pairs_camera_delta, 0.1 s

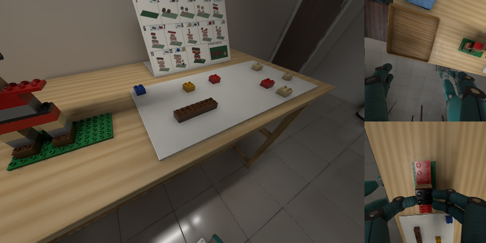R -301 -67 178, 3 70 71, -42 -64 65, 25, tips 0 -23 129, 12 19 130, -12 19 130. L -522 -36 -139, 0 70 72, 78 -45 44, 126, tips 0 75 145, 12 -74 147, -12 -74 147. Base. Head -39 46. Camera 999, 0 -70 -72

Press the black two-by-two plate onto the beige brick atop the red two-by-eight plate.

R: position x=+0 y=+1 z=+1 grip=-14 thumb thumb_x=+0 thumb_y=+10 thumb_z=-5 index index_x=+0 index_y=-6 index_z=-2 middle middle_x=+0 middle_y=-8 middle_z=-3 | L: position x=+0 y=+0 z=+0 | head pan=+0.1 tilt=+0.0
